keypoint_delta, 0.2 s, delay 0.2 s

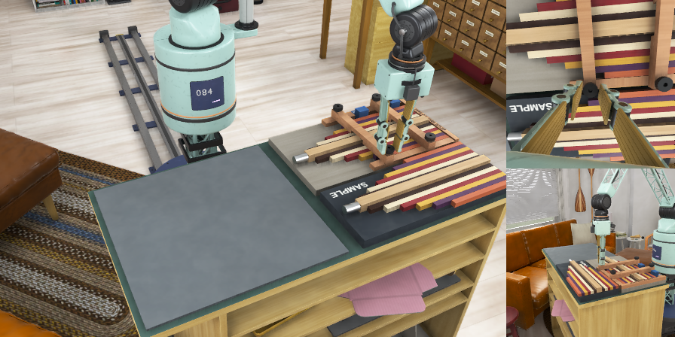R 380 828 1188, -1 100 -1, 97 1 24, 35. Camera 927, 0 61 79, 100 0 0

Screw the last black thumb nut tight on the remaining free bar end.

R499500500521500492480499508
